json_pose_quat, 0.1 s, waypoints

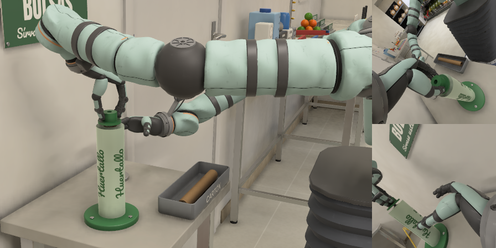R 616 64 157, -18 98 1, 98 18 -1, 76, tips 12 -5 105, 18 83 105, 4 84 105. L 586 193 238, 0 0 -100, 42 91 0, 25, tips 14 -19 104, 18 -56 105, 4 -56 105. Base. Camera 75 1046 519, 36 -89 -29, -92 -38 2
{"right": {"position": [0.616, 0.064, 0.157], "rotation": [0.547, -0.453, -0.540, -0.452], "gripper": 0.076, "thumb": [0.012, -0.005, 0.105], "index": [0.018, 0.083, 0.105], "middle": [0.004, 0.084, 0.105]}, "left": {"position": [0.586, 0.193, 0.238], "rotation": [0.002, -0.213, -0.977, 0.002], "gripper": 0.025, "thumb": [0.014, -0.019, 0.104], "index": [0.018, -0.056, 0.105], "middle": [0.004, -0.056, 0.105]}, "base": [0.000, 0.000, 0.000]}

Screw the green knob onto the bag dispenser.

{"right": {"position": [0.615, 0.064, 0.157], "rotation": [0.544, -0.453, -0.543, -0.451], "thumb": [0.013, -0.006, 0.105], "middle": [0.003, 0.084, 0.105]}, "left": {"position": [0.585, 0.191, 0.240], "rotation": [0.000, -0.267, -0.964, -0.002], "gripper": 0.028, "thumb": [0.013, -0.017, 0.105], "index": [0.018, -0.058, 0.106], "middle": [0.003, -0.059, 0.105]}}
